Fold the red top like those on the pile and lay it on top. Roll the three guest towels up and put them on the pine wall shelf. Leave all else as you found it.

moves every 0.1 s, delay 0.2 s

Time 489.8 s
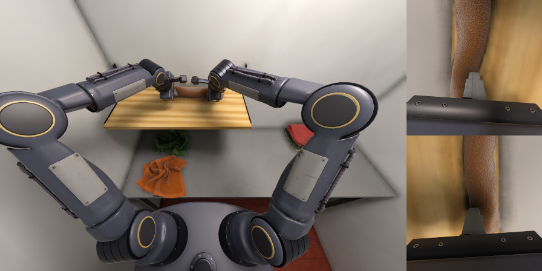C552 R507598396486579559499440580000e561540298 L464598397514579560501560420000e419541292 E500552

R501495514498500500500 L500495514498500500500
R500495514498500500500 L500496513498500500500
R500497514498500500500 L500496513498500500500
R500498513498500500500 L501497513498500500500
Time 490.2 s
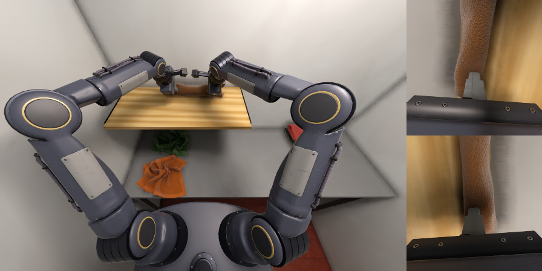C552 R507597401486581557499442582000e559543303 L464597402514581557501558418000e421545298 E500552

R501498512498500500500 L500498513498500500500
R500498511 L500499512498500500500
R500498509499500500500 L500499508
R500497505 L501497505
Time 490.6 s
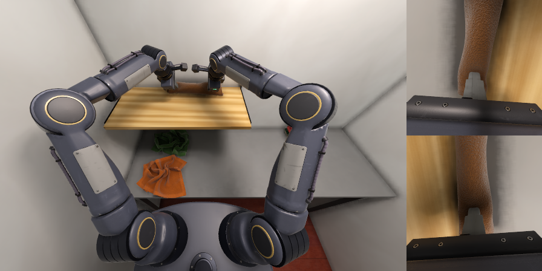C552 R507597407486583555499445583000e557547308 L464596409514583554501555416000e424548304 E500552

R500494501 L500494501
R500490498 L500490499
R500486497 L501485497
R501483495501500500500 L501482495501500500500
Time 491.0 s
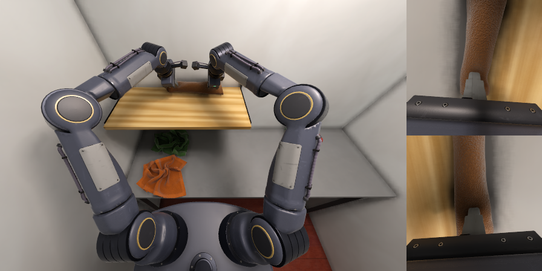C552 R507595408486583554499445584000e556548309 L463594410514583554501555416000e425549305 E500552

R501482494 L500482494
R501483492501500500500 L500483492501500500500
R500486488 L500487487
R500489483 L501489481
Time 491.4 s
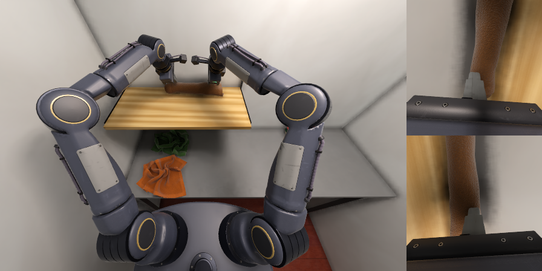C552 R507587406486582555499444583000e556546307 L464587407514582555501556417000e425547303 E500552

R500491476 L500491473e490489481
R501492473 L500492468
R501495480 L500495477
L501498490
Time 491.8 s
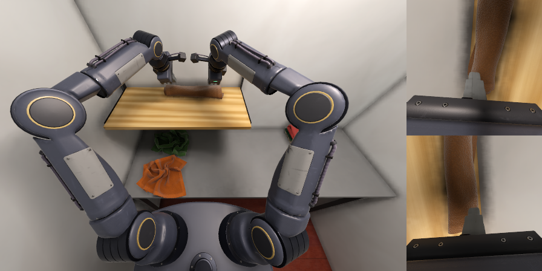C552 R507584397486582555499444583000e559541300 L464584397514582556501556417000e421542295 E500552

hold
hold
hold
hold
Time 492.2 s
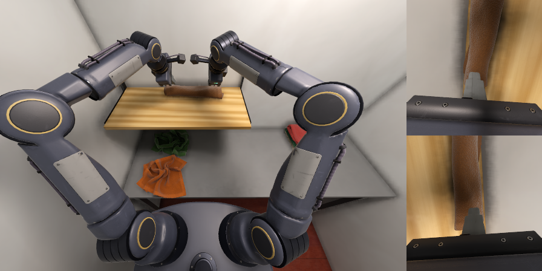C552 R507584396486582555499444583000e559540299 L464584396514582555501556417000e421542293 E500552

R501499497 L500498498
R501499497 L501498498
L501498498
hold
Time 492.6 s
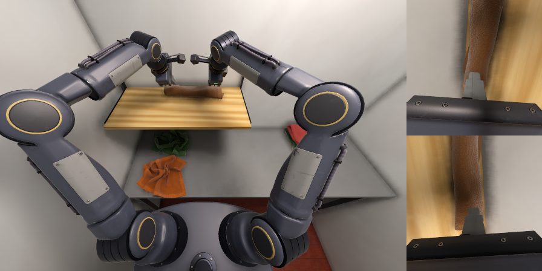C552 R507584396486582555499444583000e560540299 L464584396514582555501556417000e421541293 E500552

hold
B499500500
B490500500
L500499498 B475500500
B459500501
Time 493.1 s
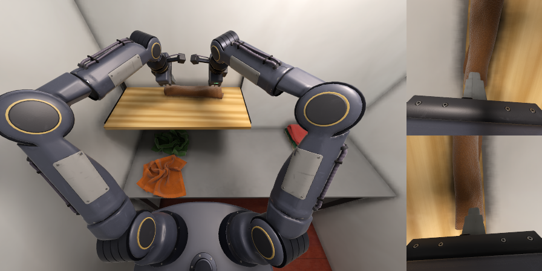C553 R507585395486583555499445583000e560540298 L464584395514582555501555417000e421541293 E500552

R500495493 B451500501
B452500501
B464500501
B481500501
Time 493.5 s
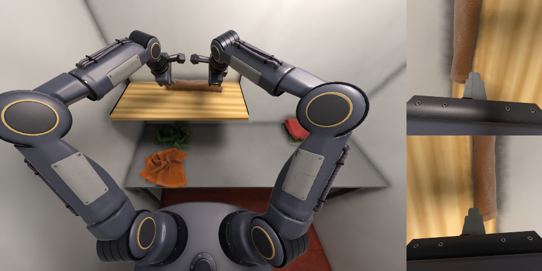C552 R507583396486582556499444583000e560540302 L464583396514582556501556417000e421541296 E500552

hold
hold
hold
hold
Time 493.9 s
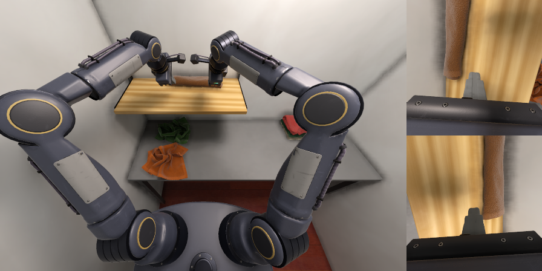C552 R507584396486582555499445583000e559540298 L464584396514582555501555417000e421542293 E500552

hold
hold
hold
R503500487499503502500 L499500486500501501500
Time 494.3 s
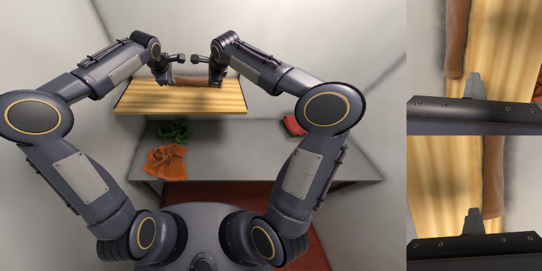C552 R507584396486582555499444583000e560540299 L464583396514582555501556417000e421541293 E500552

R506500473498506504500 L498500471500502502500
R507499464498507505500 L498498462500502502500
R507499465498507505500 L498499463499502502500
R507502468497508505500 L498502466499502502500
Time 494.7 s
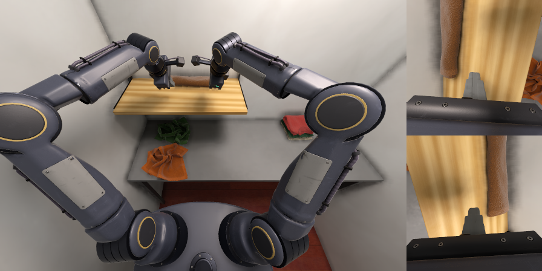C552 R509584388486583555507446584000e563537292 L463584387513582555498556417000e419538285 E500552

R506502469497508505500 L498503467499502502500
R505502469497507505500 L497503467499502502500
R505502467497508505515 L497502465499503502515
R506505461496511506500 L497504460499503503500
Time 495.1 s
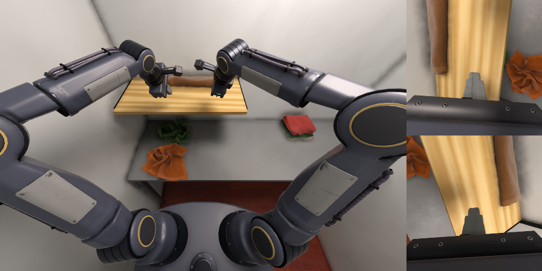C552 R511585374485584553521450584000e568533282 L462585372513583554494555416000e418534273 E500552

R507507454496514508520 L496507455498504504520
R506507455495516509500 L497508461498505505500
R504508460494517510518 L497509472497506505521
R502511469494516509500 L497511485497506505500
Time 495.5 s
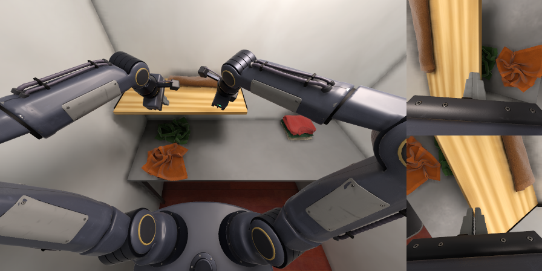C552 R514588357486585551544459580021e572530269 L460588357511585551485552416015e418531258 E500552

R500513473494517509500 L496513493497505505500
R499514474494518509500 L497514496497506506500
R498515475495518509500 L498515496497506506500
R498515481496514507500 L498514497497505505500
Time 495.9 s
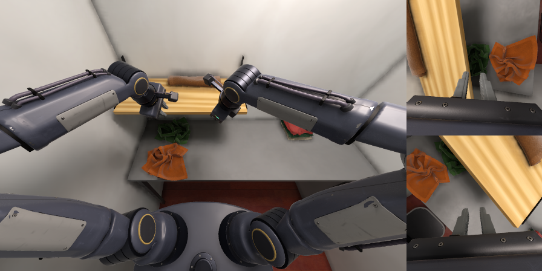C552 R514592347487587548564471571021e574529262 L459593354509588547476548416021e419531257 E500552

R498513485496511505503 L498512497498504504503
R498511488497510504500 L499511498498503503500
R498511488497509504500 L499511497499503503500
R498512489497509504500 L499511497499503503500
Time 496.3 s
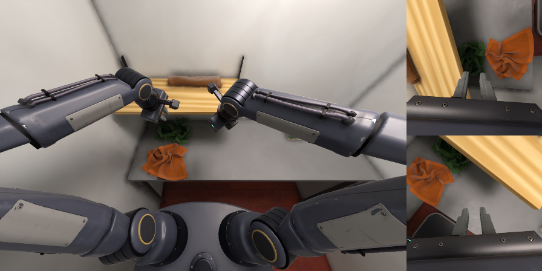C552 R513598341488588545578480559021e574529261 L458598353506590544468543416021e418531259 E500552

R498512489497510504500 L499511498498504503500
R497514489498510503500 L499513498498504503500
R497513490498509503500 L499513498498503503500
R496514490497510504500 L499513498498503503500
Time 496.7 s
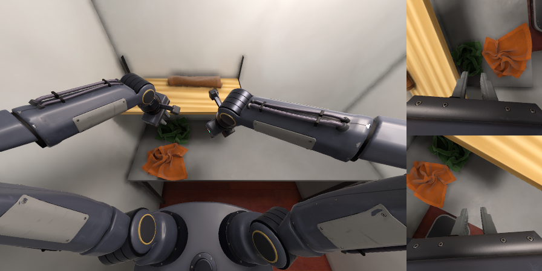C552 R512604337490589544586486549024e574529261 L458603353505591541462540416024e418531262 E500552

R496515490497510504500 L499514498498504503500
R496516490498510503500 L499515498498504503500
R496516490498510503503 L499515498498504504503
R495516491498510503500 L500515498498504504500
